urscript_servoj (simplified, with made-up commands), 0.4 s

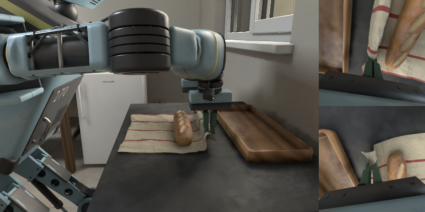R joints 129 26 -103 90 -85 79 -27, 556 -111 42, 2 1 -100, -100 0 -2, 7. L joints 125 27 -97 91 91 -84 -26, 552 117 40, 2 0 -100, -100 0 -2, 2. Torso joints 335. Base. Camera 423 -772 309, -1 96 -27, 100 1 -2
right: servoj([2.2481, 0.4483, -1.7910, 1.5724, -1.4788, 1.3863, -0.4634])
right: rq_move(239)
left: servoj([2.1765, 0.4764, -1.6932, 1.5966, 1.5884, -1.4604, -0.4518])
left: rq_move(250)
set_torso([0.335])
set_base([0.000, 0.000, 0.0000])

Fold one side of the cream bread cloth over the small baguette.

right: servoj([2.3669, 0.5416, -1.8253, 1.9173, -1.6315, 1.3381, -0.1873])
right: rq_move(243)
left: servoj([2.2717, 0.5734, -1.7166, 1.9312, 1.4452, -1.4248, -0.1987])
left: rq_move(248)
set_torso([0.332])
